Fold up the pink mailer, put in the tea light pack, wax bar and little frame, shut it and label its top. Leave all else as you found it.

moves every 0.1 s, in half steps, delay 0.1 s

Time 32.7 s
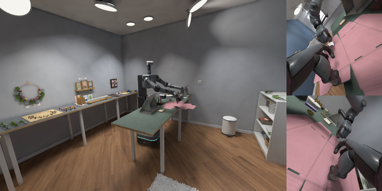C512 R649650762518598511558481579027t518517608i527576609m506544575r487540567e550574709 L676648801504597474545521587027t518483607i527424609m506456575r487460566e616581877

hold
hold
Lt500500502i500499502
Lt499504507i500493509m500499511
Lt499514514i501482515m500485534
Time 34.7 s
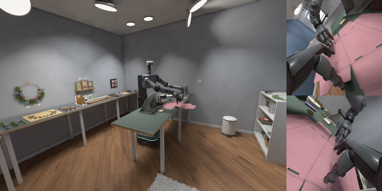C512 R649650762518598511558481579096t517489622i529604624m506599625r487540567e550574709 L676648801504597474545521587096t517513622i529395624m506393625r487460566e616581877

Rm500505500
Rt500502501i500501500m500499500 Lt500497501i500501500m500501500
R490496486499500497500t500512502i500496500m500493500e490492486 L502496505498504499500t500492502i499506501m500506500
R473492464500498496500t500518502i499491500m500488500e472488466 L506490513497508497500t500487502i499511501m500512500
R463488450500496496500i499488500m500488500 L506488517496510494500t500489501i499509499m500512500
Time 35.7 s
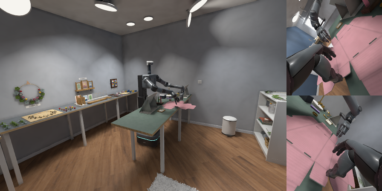C512 R637646747522597511555479581065t517507624i527588625m506589624r487540567e537571698 L678645806507595470555522581065t517494624i527413625m506413625r487460566e617580878

R474510465501498498500t500500499i500498500m500497500r500500501 L506512513497508497500t500500499m500502500r500500501
R484520479t500507500i500495500m500494500r500500499 L502520507t500497500i500503500m500503500r500500501
R493528489t500495500i500499500m500499500r500500501 L500526504500502500500t500502500i500500499m500499500
R499530497e505510508 L499530502i500499500m500499500
R500530500 L500530500t500501500m500499500
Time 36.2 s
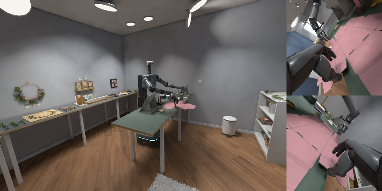C512 R632649739524596511553477582054t517513624i527584625m506583625r487540566e530573696 L680648809507594467560522577058t517491624i527417625m506416625r487460567e618580875

R500528500 L500530500
R499530502 L498528499
R500530500 L498528499
R504522508 L496522492
R509510516 L491510484
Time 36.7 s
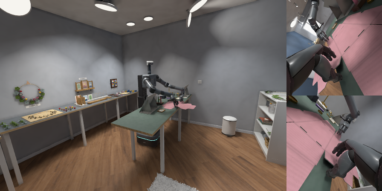C512 R632658740524597511553477582060t517508623i527585625m506585624r487540567e532577699 L680656809507594467560522577060t517491624i527415625m506415625r487460567e618582870

R515500523 L484500479e497500509
R515494523 L484494479e496498516
R514488520 L485488482
R513482517 L487484483
R513478517 L487480483
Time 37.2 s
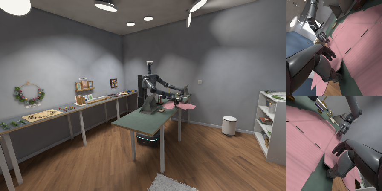C512 R635658745523597511553478582061t517508623i527585625m506585624r487540567e535577701 L676656804508594467560522577061t517492624i527415625m506415625r487460567e617583872

R510482519498500499500t500502500 L488482481501500498500
R511484521e517484500 L488484481
R515486523497500501500 L486486480503500499500
R517488523497502503500t500503501 L487488478503498499500t500499500
R515492523496502505500 L486492476503498497500
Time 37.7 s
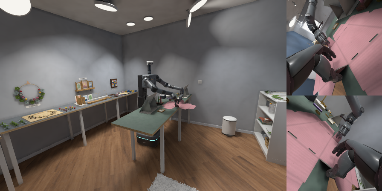C512 R638653750523597510553479582061t517507623i527585625m506585624r487540567e539574701 L673652799509595468561520577061t517492624i527415625m506415625r487460567e616582875

R517494523494500504500 L484496475506498496500
R517498523492500505500 L484498475508498495500
R513498517 L488498481506498496500t500498500
R505500508497502501500
Rt500502499
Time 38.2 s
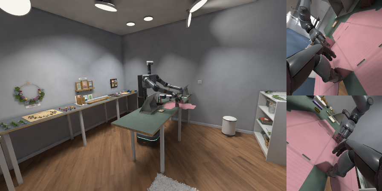C512 R643652755519598504555486583060t517508624i527585625m506585624r487540567e546572704 L669650793513596474560514579061t517493624i527415625m506415625r487460567e615582877

hold
Rt500500499
Rt500499500i500496500m500495500 L500500500t500499500i500505500m500505500
R499500497497500501500t500499500 L501500503503500499500t501500500
R497500497t500499500i500496500m500495500 L502500505t501500500i500505500m500505500
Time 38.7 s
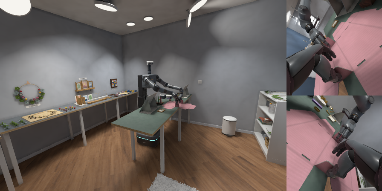C512 R643652755519598504555486582060t517508623i527584625m506584624r487540567e546572704 L669651793513596474559514579060t517492624i527416625m506416625r487460567e615582877

R497500497497500501500i500495500m500495500 L502500505503500497500t501500500i500505500m500505500
R495500496497500503500i500495500m500495500 L503502503t500499500i500505500m500505500
R496500494i500495500m500495500 L503502503503498499500t499499500i500505500m500505500
R498500495497500501500i499494499m500495500 L502500505503498499500i500505500m500505500
R498502495497500501500i499494499m500495500 L502500505503500497500i499505500m500505500
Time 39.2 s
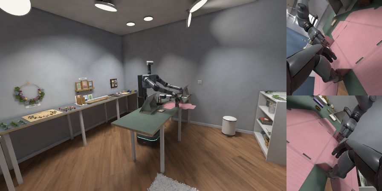C512 R642652754517599501556489582053t517506623i526576625m506575624r487540567e546571704 L670651795515596477559511580052t517493624i526424625m506424625r487460567e615582878

R497500497497500501500i500495500m500495500 L502500505503500497500i499505500m500505500
R497500497497502503500i500496500m500495500 L503500503i499506500m500505500
R497500497i500496500m500495500 L503500503503498499500i499506500m500505500
R498500495497500501500i500496500m500495500 L502500505i499506500m500505500
R496500494497500501500i500496500m500495500 L502500505503498497500i499506500m500505500
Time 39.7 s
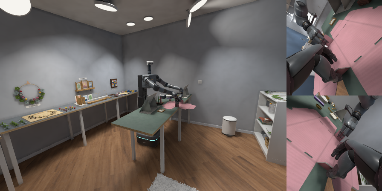C512 R641652753515599499556492582045t517506623i525569624m506568625r487540567e546570703 L671651796516596479559507581044t517492624i525433625m506432625r487460567e615582878

R497500497497500503500i500496500m500495500 L502500505i499506500m500505500
R497502497497500503500i500496500m500495500 L502500505503500499500i499506500m500505500
R497502497497500501500i500496500m500495500 L502502505503500499500i499506500m500505500
R496502494497500501500i500496500m500495500 L503502503503500497500i499506500m500505500
R495500496497500501500i500496500m500495500 L503500503503500497500i499507500m500505500
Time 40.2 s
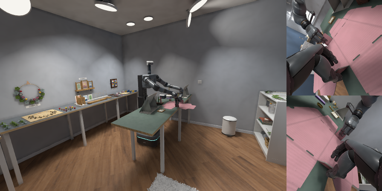C512 R640653751514599496556495582038t517506623i525562624m506560625r487540567e546570703 L672651797518597482558505581035t517492624i525442625m506440625r487460567e615581879

R497500497497502501500i500496500m500495500 L502500505503498499500m500505500
R497500497497502503500i500496500m500495500 L502500505503498499500i500504499m500505500
R497500497497500503500i500495500m500496500 L502502505t500490500i500504499m500502499r500500499
R497500497497500501500i500495500 L503500503503500497500t501479498i499507497m500506497r500500497
R497502497497500501500i500495500 L501500503t502468494i499514494m500511494
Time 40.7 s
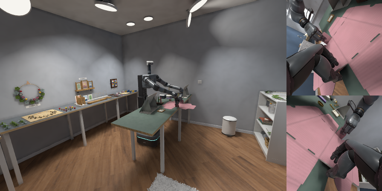C512 R639653750512599493557499582032t517506623i524556625m506552625r487540567e546569703 L673652799520597484557502582026t517491624i524449625m506447625r487460567e615581879

Rt500512500i500498499m500497499r500500499 Lt503467491i499516493m500513493r500500497
Rt501523498i500494497m500492496r500500497 Lt502478493r500500497
Rt502533495i499490495m500488493 Lt502477492i499515492m500509496r500500497
Rt503532492i499488494m500488492r500500497 Lt503476492m500510497r500500497
Rt502521494i499492496m500492495r500500497 Lt503474491r500500497
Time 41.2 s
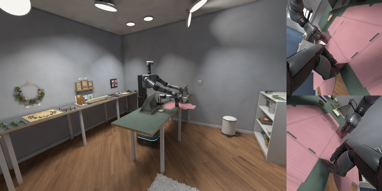C512 R639653750511599492557500582003t517526622i524547622m506544621r487540565e546569702 L673652799521597485557500582000t517471622i523456622m506457620r487460562e615580880

Rt502522492i499489497m500488494r500500497 Li499513493
Rt502522492r500500497 Lt503473490r500499497
Rt503524491i499487495r500500497
R501502498t503526491
Rr500501497 Lm500509494r500499499
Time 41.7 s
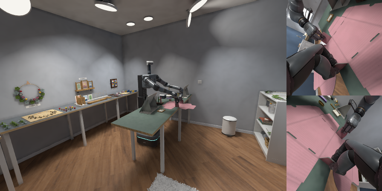C512 R639653750511599492557500582000t517529622i523543622m506543622r487540560e546569702 L673651799521597485558500582000t517471622i523457622m506458621r487459558e615580880

hold
hold
R501490498t503527490r500501499 L502492501
R501478498e500482489 L502478501
R501470498 L502470501
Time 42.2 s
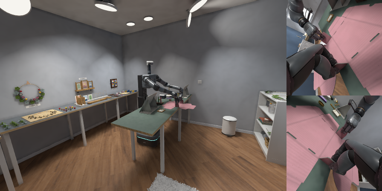C512 R639652750511599493557500582000t517529622i523543622m506543622r487542557e546568702 L673651799521597485558500582000t517471622i523456622m506458621r487458557e615580880

R498470499 L499470502
R498470499 L499470502
R501470498 L500470500
R501472498 L502470501e505482508
R500474500 L502474501m500510493r500499499e505482508
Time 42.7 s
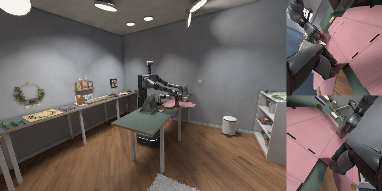C512 R639644750511599493557500582000t517529622i523543622m506543622r487542557e545564699 L673643799521597485558500582000t517471622i523456622m506458621r487458557e616578883

R498484499 L500484500
R498494499
L500498500
hold
R500494500 L502494501
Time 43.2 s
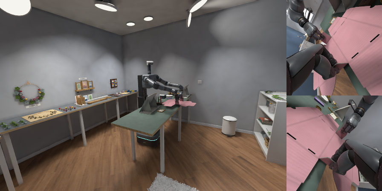C512 R639641750511599493557500582000t517529622i523543622m506543622r487542557e545562698 L673639799521597485558500582000t517471622i523456622m506457621r486457556e617575884

R500464500 L502464501
R498430499 L500430500
R498412499 L499414502
R497412501 L497412501
R500412500e497454486 L500412500
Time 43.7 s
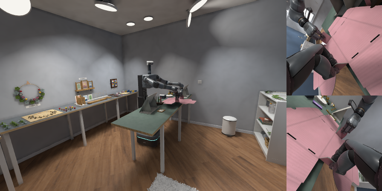C512 R639628750511599492557500582000t517529622i523543622m506543622r487542557e544557696 L673627799521597485558500582000t517471622i523456622m506457621r486457556e618571886

R501414498e498454489 L503412499
R500414496e497458490 L501412496i499513493m500511492
R496414492e491456488 L498412493502498501500
R495414485t503526490m500488492r500501499 L496414488e513468499
R493416478500498500500 L492416480500498500500e515468493
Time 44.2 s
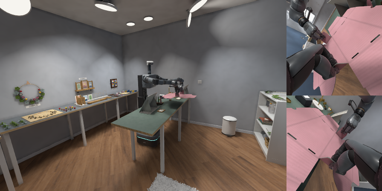C512 R639605749512599492557500582000t517529622i523543622m506543622r487542557e542545692 L673604798521597485557500582000t517471622i523456622m506457621r486457556e620563889

R493420468 L490418469500496500500e516474487
R490426458499498502500 L487424461e518478479
R490426452499496502500 L486426457500498500500
R489430449 L485430454500496500500
R488434446500496500500 L484432451
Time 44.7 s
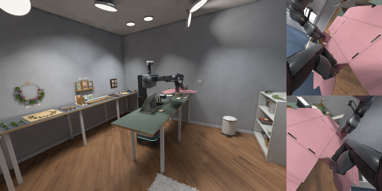C512 R637584740512599493555499583000t517529622i523543622m506543622r486543556e537535689 L670582790521597485556500583000t517471622i523456622m506457621r486457556e625556884

R485438441 L481438446502496501500
R484450434497496501500 L478450439502494501500
R483462425497496501500 L477462430500494500500
R483472419499496502500 L476472425501494498500
R484480422499496502500 L475478429501494498500
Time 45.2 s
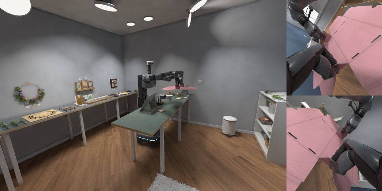C512 R633569723512599493552499585000t517529622i523543622m506542622r486543556e530531687 L664567774521597486552500585000t517471622i523456622m506457621r486457556e630552873

R488488451 L484488456t504474491m500513492
R495496485 L495496485
R499498502
hold
B499500500
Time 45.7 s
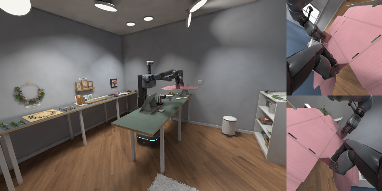C512 R630566712512599494551499586000t517529622i523543622m506543622r486543556e528531686 L660564764522597487551500586000t517471622i523456622m506457622r486457556e633551865

B494500500
B485500500
B474500500
B464500500
B455500500
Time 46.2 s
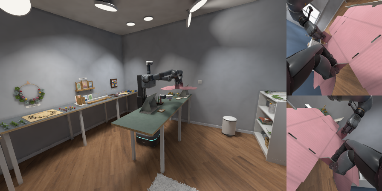C512 R627567715511599494551499586000t517529622i523543622m506543622r486543556e523531690 L657565766522597487551500586000t517471623i523456622m506457622r486457556e627551868

B446500500
Li499512494m500513491 B440500500
B436500500
B434500500
B433500501
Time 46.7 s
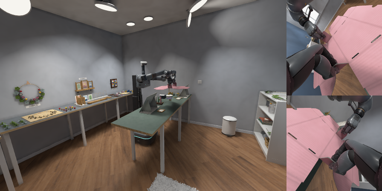C512 R600566730512599494551499586000t517529622i523543622m506543622r486543556e497531704 L630564782522597487551500586000t517471623i523456622m506457622r486457556e602551883

B434500501
B438500500
Lm500514490 B443500500
B449500500
B456500500
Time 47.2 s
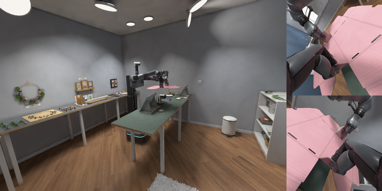C512 R569565748512599494550499586000t517529622i523543622m506543622r486543556e468531722 L599564800522597487550500586000t517471623i523456622m506457622r486457556e572551901

B466500500
B476500500
B487500500
B495500499
B500500495
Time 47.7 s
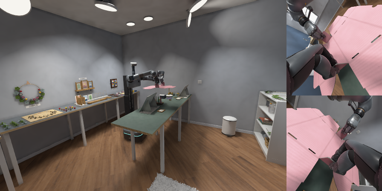C512 R555565757512599493550499586000t517529622i523543622m506543622r486543556e453531730 L585564809523596487550500586000t517471623i523456622m506457622r486457556e557551909

B500500488
B499500480
Rm500487491 B498500472
R492496499 L494496500 B498500466
B497500460
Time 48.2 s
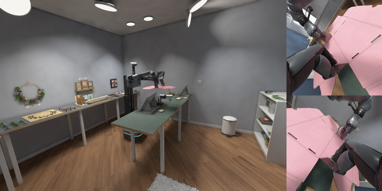C512 R550566751511599493555499584000t517529622i523543622m506543622r486543556e446531730 L583565801521597486555500584000t517471623i523456622m506457622r486457556e559551903

R499502497 B497500455
Lt503475491m500515489 B497500450
R498500499 B497500445
L497498501 B496500440
B495500434
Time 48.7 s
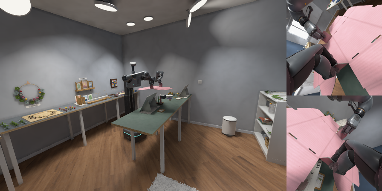C512 R528566734510599491569499573000t517529622i523543622m506542622r486543556e422531732 L569565778518597482569500573000t517471623i523456622m506457622r486457556e564551883

B495500430
R496498500 B495500426
L498500499 B495500423
R498500499 L500500500500500500500 B495500420
B495500417
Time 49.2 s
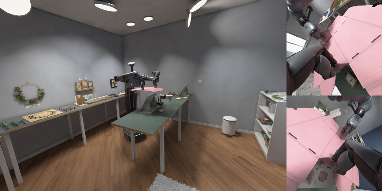C512 R490566717508599489585499552000t517529622i523543622m506542622r486543556e387531743 L541565748513597478585500552000t517471623i523457622m506457622r486457556e564551851

R497500501 B495500416
B494500414
B494500414
B494500414
B494500415
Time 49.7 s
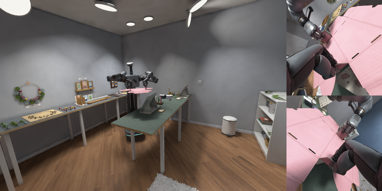C512 R441566710504599487597499523000t517529622i523543622m506542622r486543556e352531767 L500565724505597475597501523000t517471623i523457622m506457622r486457556e553552815

B494500416
Li499511495m500516488 B495500417
B495500419
B495500422
B495500425
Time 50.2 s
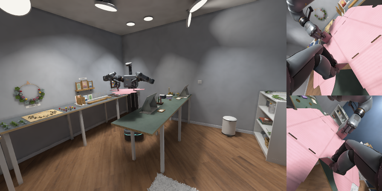C512 R394566719500599487600499492000t517529622i523543622m506542622r486543556e326531800 L453564715497597474600501492000t517471623i523457622m506457621r486457556e532551784

B495500429
B495500433
B496500439
R502498501 B496500443
L504500500 B496500449
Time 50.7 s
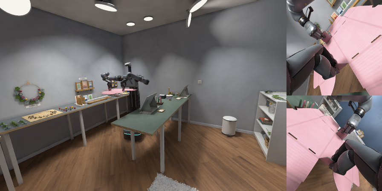C512 R357566738496599487594499467000t517529622i523543622m506542622r486543556e313531833 L414564718491597476594501466000t517471623i523457622m506457621r486457556e508551764

B497500455
R502500501 B497500462
B497500468
R503500499 B498500474
B499500480
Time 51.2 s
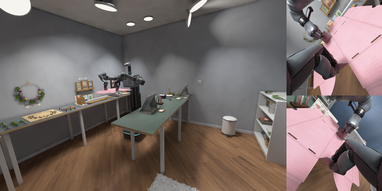C512 R338566754494599488588499452000t517529622i523543622m506542622r486543556e309531856 L390564725487597478587501451000t517471623i523457622m506457621r486457556e491552756

L503500497 B499500487
R503500499 L505500498 B499500494
Lt504475491i499510495m500516487 B501500499
B503500501
B506500501
